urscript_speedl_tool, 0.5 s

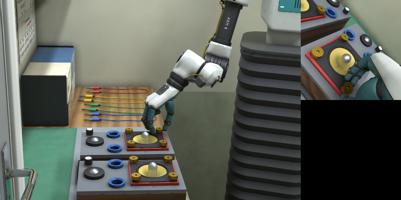R 48 566 1331, 0 100 0, -91 0 -42, 25, tips 16 26 124, 24 67 125, 7 65 124, -10 43 56, -22 41 51. Base. Camera 697, 1 34 94, 100 -4 0

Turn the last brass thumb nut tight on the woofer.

speedl(in_tool([0.001, -0.003, 0.000, 0.00, 0.00, -1.93]), a=5)
rq_move(183)
set_thumb([0.000, -0.002, 0.001])
set_index([0.000, 0.002, 0.000])
set_middle([0.000, 0.003, 0.001])
set_ring([0.001, -0.004, 0.009])
set_little([-0.001, -0.004, 0.010])
set_base([0.000, 0.000, 0.000])
